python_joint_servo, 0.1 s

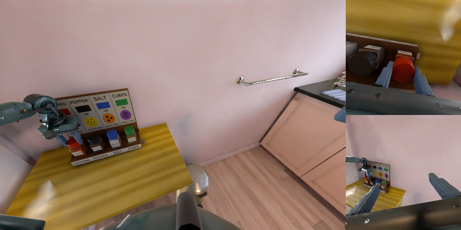R joints 29 38 49 143 -73 91 -7, 299 -256 1367, 67 74 -7, 72 -63 28, 110. L joints 100 82 -109 95 -90 80 -146, 403 489 1026, 0 0 -100, -37 93 0, 43. Torso joints 506. Base. Camera 115 8 1447, 78 8 -62, 10 -100 0
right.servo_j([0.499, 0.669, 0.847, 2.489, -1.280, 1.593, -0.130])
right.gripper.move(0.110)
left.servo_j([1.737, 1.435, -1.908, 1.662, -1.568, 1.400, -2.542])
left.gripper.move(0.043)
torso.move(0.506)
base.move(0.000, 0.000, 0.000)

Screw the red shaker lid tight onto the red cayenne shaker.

right.servo_j([0.502, 0.672, 0.843, 2.489, -1.282, 1.591, -0.127])
left.servo_j([1.713, 1.439, -1.886, 1.662, -1.571, 1.397, -2.927])
left.gripper.move(0.033)
